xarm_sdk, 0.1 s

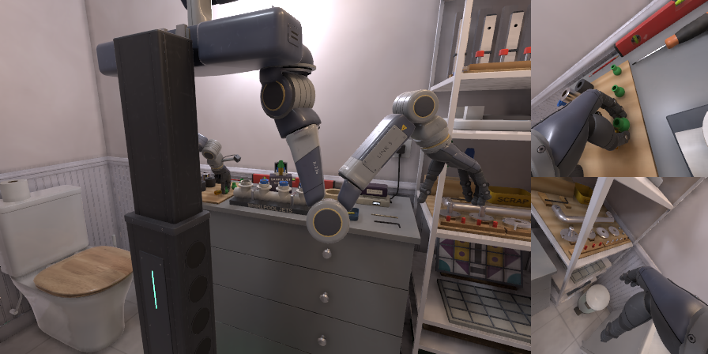R 209 -565 188, 0 1 -100, 50 -87 -1, 96, tips 15 -12 123, 21 106 124, 4 106 125, -13 107 122, -28 104 102. L 459 277 27, 0 0 -100, -94 -35 0, 24, tips 14 -24 125, 24 -63 127, 6 -64 126, -10 -40 66, -21 -39 60. Base. Camera -524 -485 388, 85 47 -24, 48 -88 -1
right.set_servo_cartesian([208.9, -565.0, 188.2, -179.6, -0.2, 30.0])
right.set_gripper_position(850)
right.move_thumb(15.0, -12.0, 123.1)
right.move_index(21.1, 105.6, 124.2)
right.move_middle(4.0, 106.3, 125.3)
right.move_ring(-12.5, 106.7, 121.6)
right.move_little(-28.1, 104.4, 102.2)
left.set_servo_cartesian([458.7, 277.1, 26.7, -179.9, 0.1, -69.8])
left.set_gripper_position(213)
left.move_thumb(14.4, -24.3, 124.9)
left.move_index(24.1, -62.9, 126.7)
left.move_middle(6.5, -63.8, 126.1)
left.move_ring(-9.8, -40.1, 66.0)
left.move_little(-21.3, -39.3, 59.9)
base.move(0.0, 0.0, 0.0)

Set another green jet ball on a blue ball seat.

right.set_servo_cartesian([209.1, -564.7, 188.3, -179.6, -0.1, 30.0])
left.set_servo_cartesian([458.3, 276.9, 26.2, -180.0, 0.1, -69.8])
left.set_gripper_position(76)
left.move_thumb(15.4, -32.3, 123.4)
left.move_index(23.1, -57.6, 124.6)
left.move_middle(6.5, -61.7, 124.6)
left.move_ring(-9.8, -40.2, 65.4)
left.move_little(-21.3, -39.6, 59.0)
base.move(-0.2, 0.2, 0.0)
